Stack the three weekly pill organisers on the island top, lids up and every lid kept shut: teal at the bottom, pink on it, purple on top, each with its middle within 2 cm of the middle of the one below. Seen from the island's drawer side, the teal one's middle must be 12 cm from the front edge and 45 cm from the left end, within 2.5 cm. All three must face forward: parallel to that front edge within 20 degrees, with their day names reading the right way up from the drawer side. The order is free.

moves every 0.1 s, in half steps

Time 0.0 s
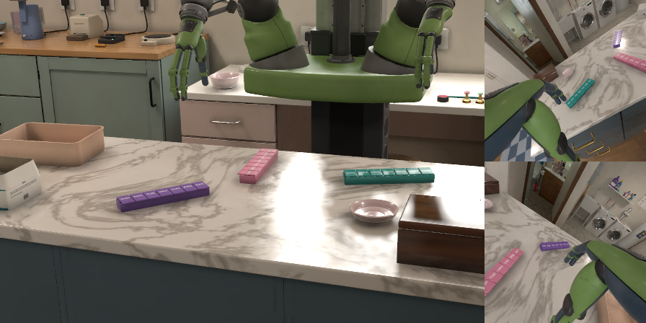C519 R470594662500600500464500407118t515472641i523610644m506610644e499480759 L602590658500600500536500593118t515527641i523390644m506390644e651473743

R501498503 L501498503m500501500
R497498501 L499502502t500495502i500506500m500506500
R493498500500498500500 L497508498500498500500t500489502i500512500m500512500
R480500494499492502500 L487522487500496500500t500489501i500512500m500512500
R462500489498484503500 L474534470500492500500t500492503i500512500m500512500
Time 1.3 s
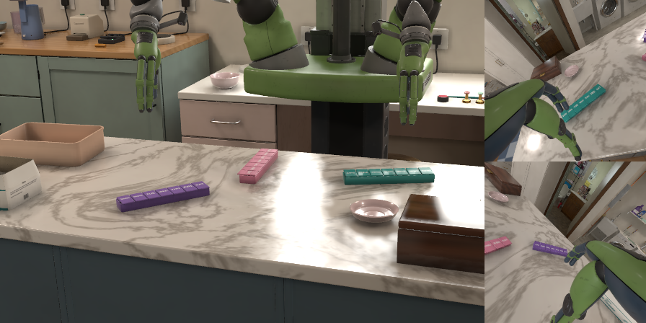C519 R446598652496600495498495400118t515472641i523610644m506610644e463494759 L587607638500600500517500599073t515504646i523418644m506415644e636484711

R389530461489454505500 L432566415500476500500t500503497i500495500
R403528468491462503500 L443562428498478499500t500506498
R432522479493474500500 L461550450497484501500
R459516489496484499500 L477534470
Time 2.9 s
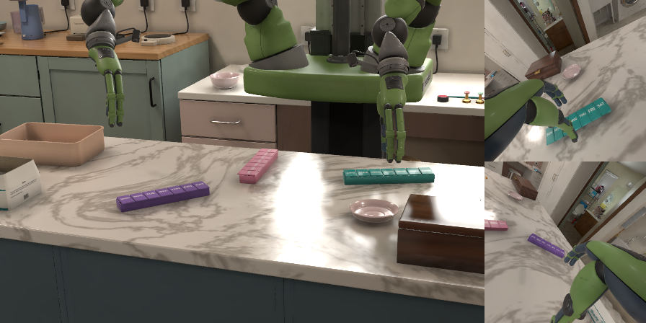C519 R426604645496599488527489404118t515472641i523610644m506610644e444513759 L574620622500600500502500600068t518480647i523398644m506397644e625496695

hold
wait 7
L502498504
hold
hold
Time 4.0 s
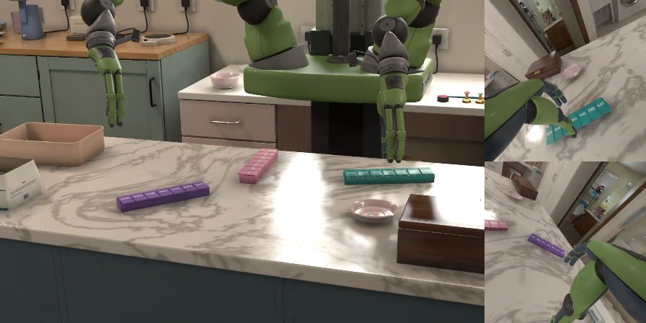C519 R426604645496599488526489404118t515472641i523610644m506610644e444513759 L574620623500600500502500600062t519473647i523396644m506396644e625496695

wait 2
L502508501
L499520502
L499536502
L499546502
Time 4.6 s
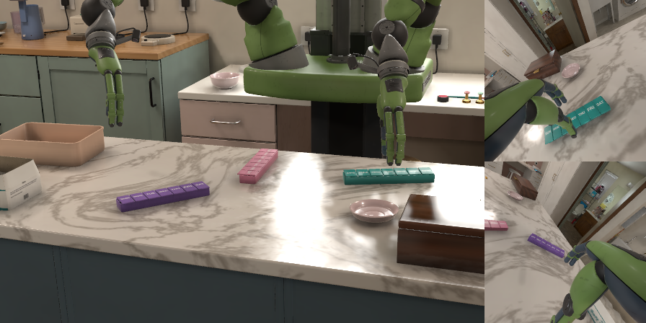C519 R426604645496599488526489404118t515472641i523610644m506610644e444513759 L574622623500600500502500600062t519473647i523396644m506396644e624497694

L501550503
L502544501
L502534501
L502522501
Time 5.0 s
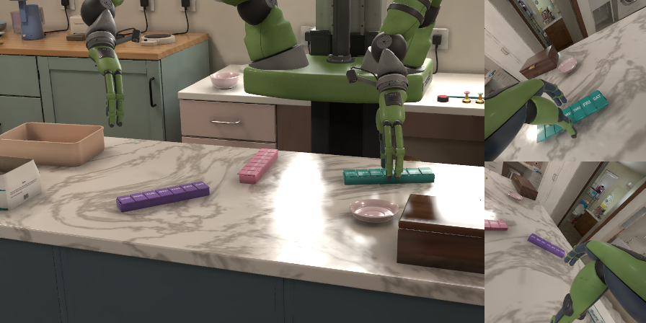C519 R426604645496599488526489404118t515472641i523610644m506610644e444513759 L574629623500600500502500600062t519473647i523396644m506396644e623502690

hold
hold
hold
hold
Lt501491500i500506501m500507500
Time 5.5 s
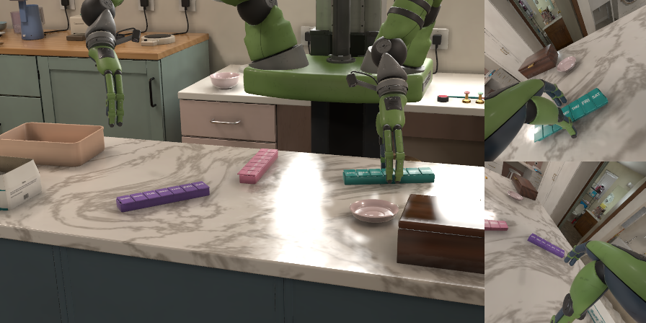C519 R426604645496599488526489404118t515472641i523610644m506610644e444513759 L574632623500600500502500600062t519473647i523396644m506396644e623503690

Li502507501
Lt501493500i502507501m501507500
Lt501495500i502507501m501507500
Lt500497499i500507500m500507499
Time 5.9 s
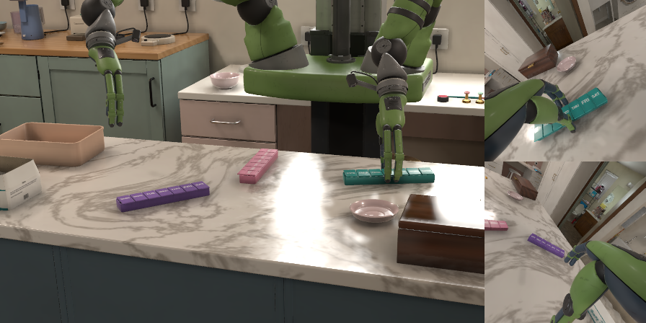C519 R426604645496599488526489404118t515472641i523610644m506610644e444513759 L574632623500600500502500600044t520464647i525405645m507405644e623503690

Li500507500m500506500
Lt500497499i500507500m499506500
Lt501494499i500507500m500506500
Li499507500
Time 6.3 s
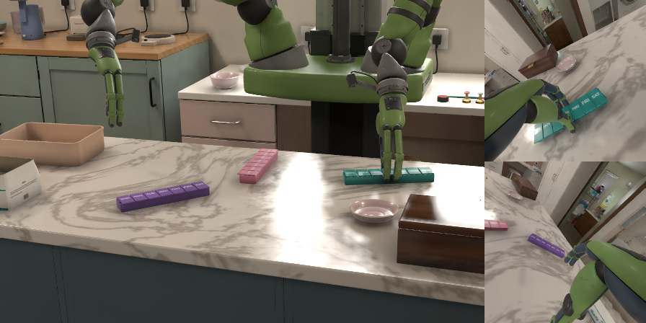C519 R426604645496599488526489404118t515472641i523610644m506610644e444513759 L574632623500600500502500600040t520465646i525410645m506410644e623503690

hold
Lt501492500
Lt501491499
hold
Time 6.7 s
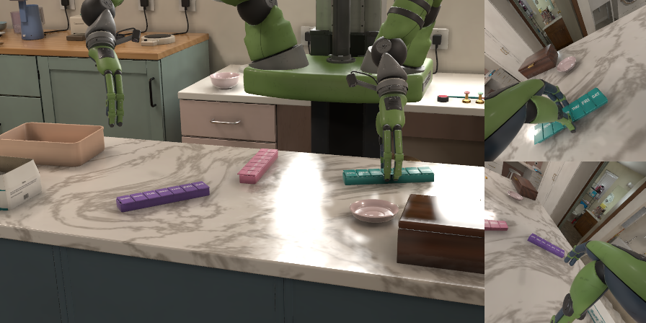C519 R426604645496599488526489404118t515472641i523610644m506610644e444513759 L574632623500600500502500600039t521465646i525411645m507411644e623503690

hold
L502490501
L502480501
L501464503
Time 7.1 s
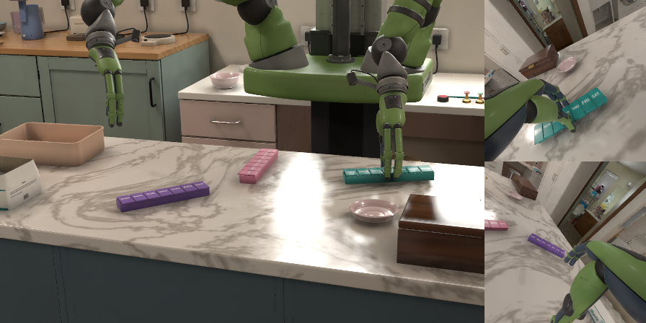C519 R426604645496599488526489404118t515472641i523610644m506610644e444513759 L574630622500600500502500600039t521465646i525411645m507411644e623502690

L498452506500502500500
L488444511500506500500
L474444521500512500500
L449454536500522500500
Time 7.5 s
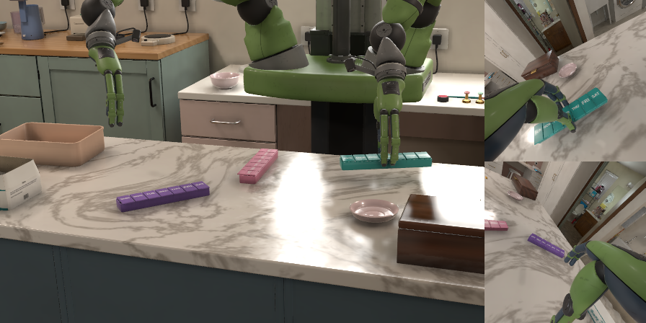C519 R426604645496599488526489404118t515472641i523610644m506610644e444513759 L573624624500600500504500600039t521465646i525411645m507411644e624498694

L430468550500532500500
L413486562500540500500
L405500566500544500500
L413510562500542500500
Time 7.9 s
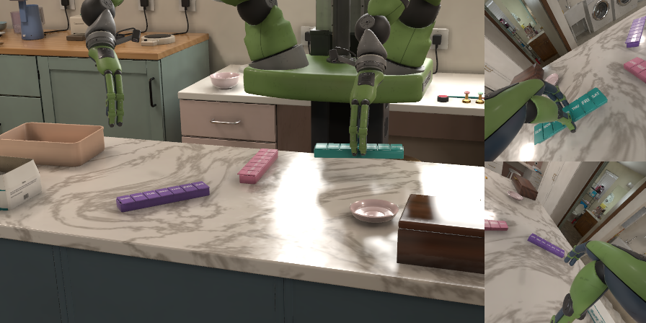C519 R426604645496599488526489404118t515472641i523610644m506610644e444513759 L561620631500600500522500598039t521465646i525411645m507411644e622495696

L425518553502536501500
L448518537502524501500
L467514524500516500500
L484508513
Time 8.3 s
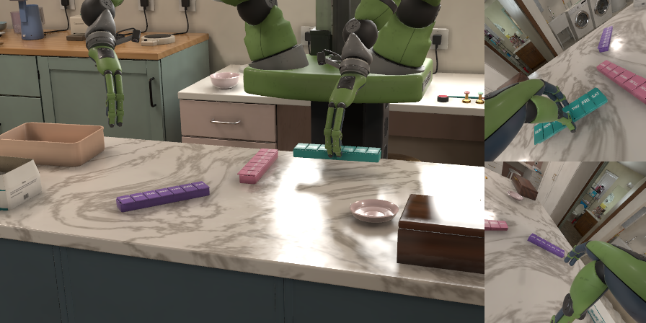C519 R426604645496599488526489404118t515472641i523610644m506610644e444513759 L551623638500600500538500593036t521463646i524412645m507412644e619497695

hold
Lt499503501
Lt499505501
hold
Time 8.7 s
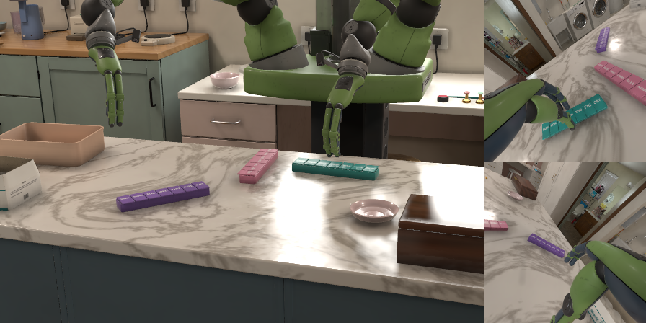C519 R426604645496599488526489404118t515472641i523610644m506610644e444513759 L550623639500600500539500592031t521462646i524417645m507415643e619498694

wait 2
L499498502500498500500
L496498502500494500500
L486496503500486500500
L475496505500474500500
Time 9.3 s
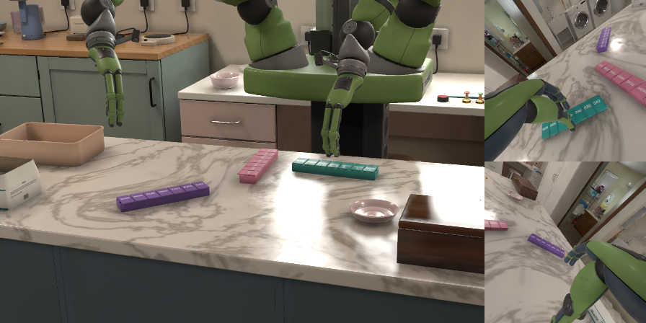C519 R426604645496599488526489404118t515472641i523610644m506610644e444513759 L549623639500600500537500593031t521462646i524417645m507415643e618498694

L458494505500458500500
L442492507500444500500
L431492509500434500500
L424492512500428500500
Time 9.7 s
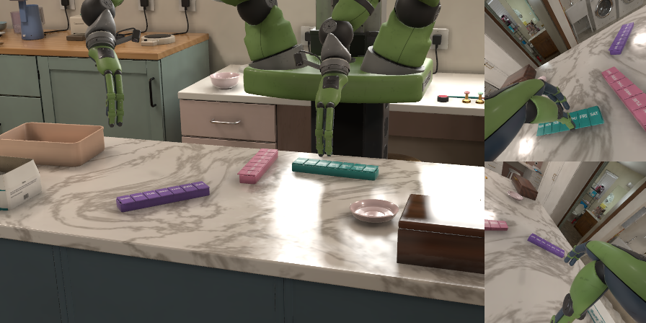C519 R426604645496599488526489404118t515472641i523610644m506610644e444513759 L542623639500600501512499599031t521462646i524417645m507415643e609499694

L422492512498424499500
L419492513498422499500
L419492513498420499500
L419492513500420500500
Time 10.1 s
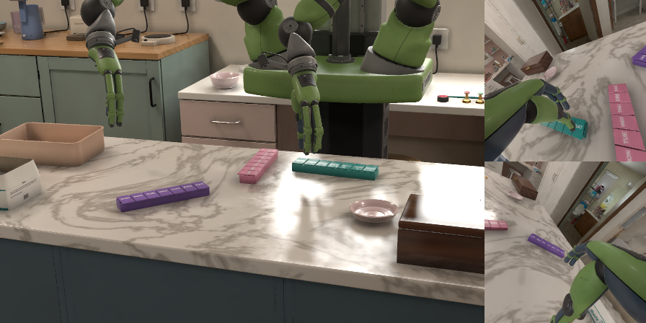C519 R426604645496599488526489404118t515472641i523610644m506610644e444513759 L530622641500600500472500596031t521462646i524417645m507415643e593505694

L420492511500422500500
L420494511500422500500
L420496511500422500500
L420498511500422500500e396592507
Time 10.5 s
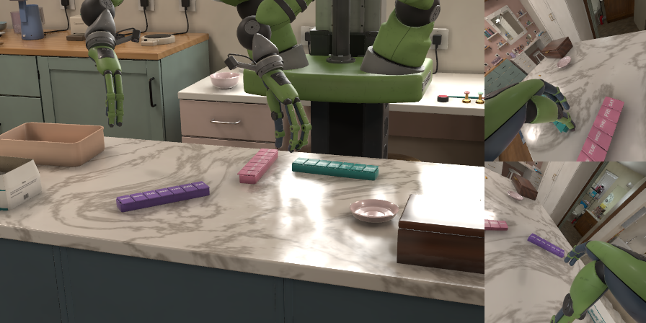C519 R426604645496599488526489404118t515472641i523610644m506610644e444513759 L517621642499600500435500576031t521462646i524417645m507415643e577514695

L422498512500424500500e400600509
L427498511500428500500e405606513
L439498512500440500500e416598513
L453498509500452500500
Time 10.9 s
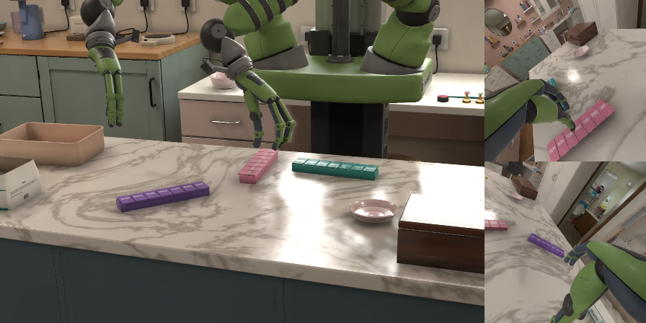C519 R426604645496599488526489404118t515472641i523610644m506610644e444513759 L506621643500600500413500549031t521462646i524417645m507415643e562529697

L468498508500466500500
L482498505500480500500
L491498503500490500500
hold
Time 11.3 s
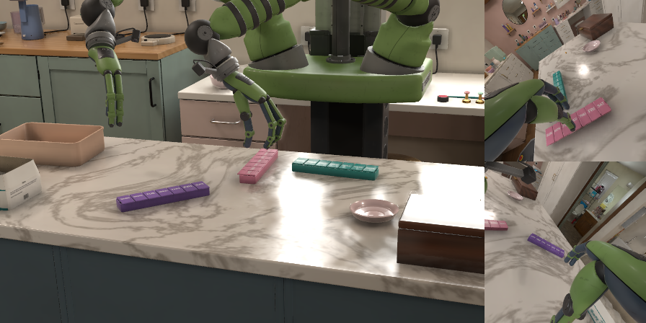C519 R426604645496599488526489404118t515472641i523610644m506610644e444513759 L501621644500600500405500532031t521462646i524417645m507415643e556536698

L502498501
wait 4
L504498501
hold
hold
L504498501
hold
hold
